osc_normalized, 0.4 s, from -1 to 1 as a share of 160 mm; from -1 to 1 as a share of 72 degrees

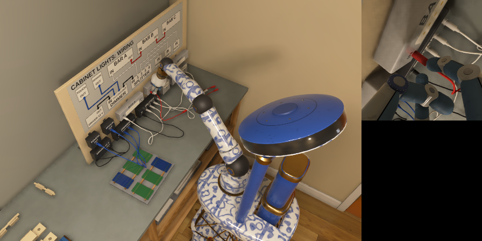R 717 -186 183, 41 2 -91, -91 -2 -41, 24, tips 0 28 102, 14 8 146, -13 8 146. Base. Camera -139 760 1360, 38 -54 -76, -82 -57 0

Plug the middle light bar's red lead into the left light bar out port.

[-0.194, -0.027, 0.144, -0.118, 0.034, 0.205, 0.67, 0.000, 0.000, 0.000, 0.000, 0.000, 0.000, 0.000, 0.000, 0.000, 0.000, 0.000, 0.000]
